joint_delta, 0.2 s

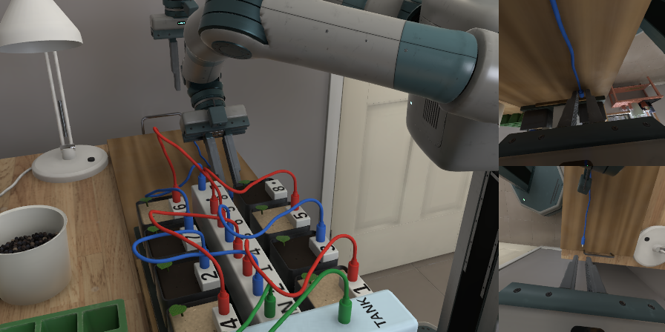R joints 105 43 -95 97 -80 96 -52, 624 -268 157, 1 -3 -100, 96 27 0, 19. L joints 106 -3 -122 87 -63 104 8, 510 73 53, -23 67 -70, -95 -32 0, 19. Torso joints 692. Base. Camera 499 879 520, -3 -89 -46, -100 3 -1

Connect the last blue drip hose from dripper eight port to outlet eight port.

R500500500500500501500500 L499502501501499497499481 B500500500
